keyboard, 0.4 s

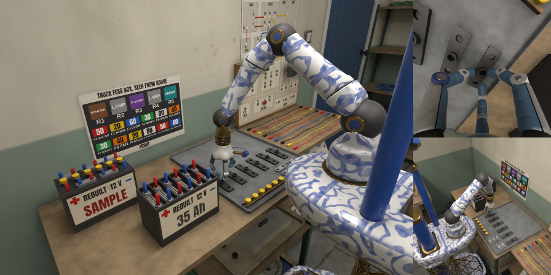R 43 613 879, -1 100 -1, -78 -1 -63, 26, tips 0 -24 146, 17 10 145, -17 10 145. Base. Camera 666, -2 45 90, 100 4 0

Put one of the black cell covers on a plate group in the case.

> f2 z10
